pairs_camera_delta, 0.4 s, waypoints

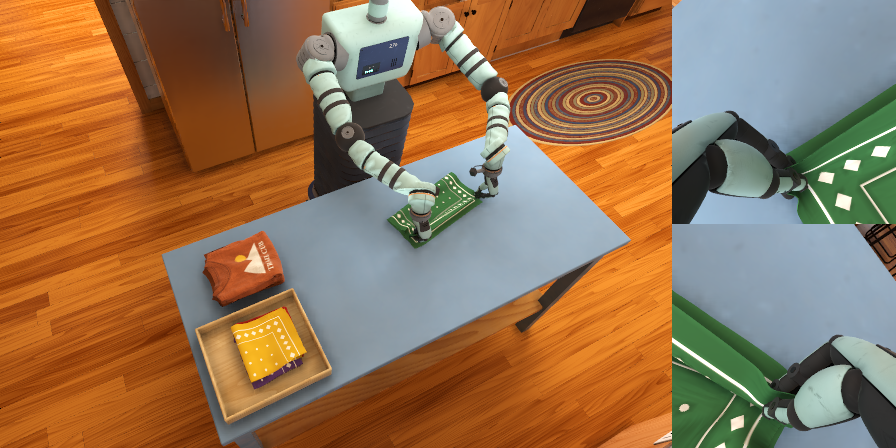R 266 33 1482, -21 20 96, 40 91 -10, 0, tips 13 35 105, 20 41 105, 5 41 106. L 503 -104 1587, -37 27 89, -68 -73 -6, 0, tips 16 -36 105, 18 -44 106, 4 -36 104. Base. Camera 2098, 3 -57 -82

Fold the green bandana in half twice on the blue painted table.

R: position x=+1 y=+3 z=+0 rotation rx=-0.7 ry=+0.1 rz=-0.1 thumb thumb_x=+1 thumb_y=+18 thumb_z=-8 index index_x=-4 index_y=-11 index_z=-5 middle middle_x=-1 middle_y=-8 middle_z=-5 | L: position x=+2 y=+3 z=+0 rotation rx=-0.2 ry=+0.2 rz=-0.2 grip=+1 thumb thumb_x=-1 thumb_y=-20 thumb_z=-8 index index_x=-2 index_y=+15 index_z=-6 middle middle_x=+0 middle_y=+3 middle_z=-2 | base forward=+0 left=+0 turn_left=+0.0
